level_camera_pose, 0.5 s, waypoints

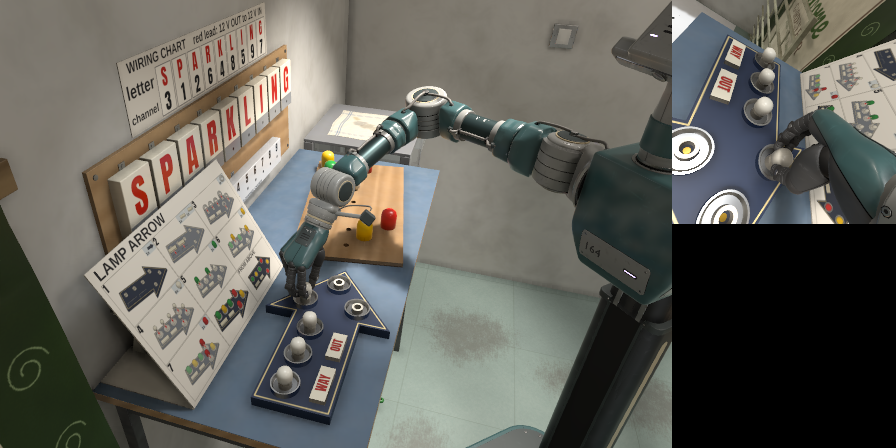R -42 699 807, -1 100 -1, -59 -1 -81, 17, tips 15 31 124, 24 62 125, 7 66 126, -10 41 58, -21 40 52. Base. Camera 758, 2 55 83, 100 -3 0
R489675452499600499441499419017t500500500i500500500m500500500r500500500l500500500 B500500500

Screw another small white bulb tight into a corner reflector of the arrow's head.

R489675452499600500403499474002t504530487i497485494m498483492r499501499l500501499
